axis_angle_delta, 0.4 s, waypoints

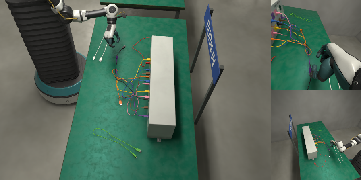R 446 -451 129, 29 -28 -92, -69 -73 0, 15, tips 17 26 107, 18 68 108, 6 43 74, -10 40 66, -22 39 60. Base. Camera 262 -1653 1344, 15 55 -82, 97 -22 3

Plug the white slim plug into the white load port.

position: 0.0 0.0 0.0; rotation: -0.60 0.77 -0.21 0.1; gripper: 1.5; thumb: 0.0 0.0 0.0; index: 0.0 0.0 0.0; middle: 0.0 0.0 0.0; little: 0.0 0.0 0.0
base: 4.4 9.9 -5.6
